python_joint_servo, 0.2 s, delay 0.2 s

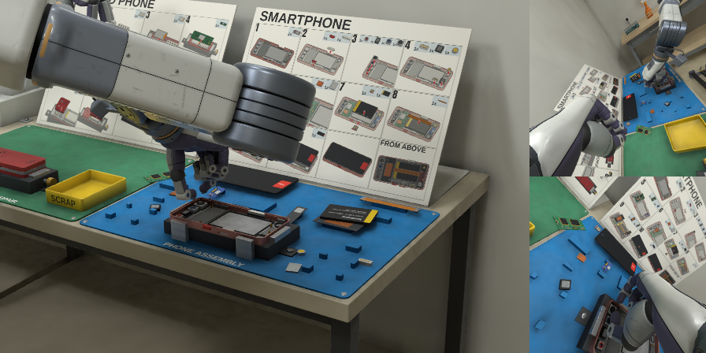R joints 49 58 -72 116 25 -82 73, 511 -297 40, -5 -17 -98, 96 -27 0, 7, tips 17 31 107, 18 61 108, 6 45 65, -10 42 58, -22 41 52. L joints 75 5 -48 44 -88 81 122, 664 -38 227, -5 -20 -98, -3 98 -20, 0, tips 14 -39 123, 21 -48 125, 4 -49 124, -12 -51 122, -28 -53 110. Torso joints 727. Base. Camera -652 -806 561, 88 31 -36, 32 -95 -1
right.servo_j([0.851, 1.009, -1.248, 2.018, 0.440, -1.424, 1.275])
right.gripper.move(0.007)
right.move_thumb(0.017, 0.031, 0.107)
right.move_index(0.018, 0.061, 0.108)
right.move_middle(0.006, 0.045, 0.065)
right.move_ring(-0.010, 0.042, 0.058)
right.move_little(-0.022, 0.041, 0.052)
left.servo_j([1.312, 0.079, -0.840, 0.760, -1.533, 1.414, 2.138])
left.gripper.move(0.000)
left.move_thumb(0.014, -0.039, 0.123)
left.move_index(0.021, -0.048, 0.125)
left.move_middle(0.004, -0.049, 0.124)
left.move_ring(-0.012, -0.051, 0.122)
left.move_little(-0.028, -0.053, 0.110)
torso.move(0.727)
base.move(0.000, 0.000, 0.000)

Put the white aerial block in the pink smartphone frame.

right.servo_j([0.857, 1.012, -1.242, 2.026, 0.451, -1.432, 1.269])
right.gripper.move(0.006)
right.move_thumb(0.017, 0.032, 0.107)
right.move_index(0.018, 0.062, 0.108)
right.move_middle(0.006, 0.043, 0.073)
right.move_ring(-0.010, 0.039, 0.063)
right.move_little(-0.021, 0.039, 0.058)
left.move_thumb(0.014, -0.042, 0.122)
left.move_index(0.022, -0.050, 0.125)
left.move_little(-0.028, -0.052, 0.110)
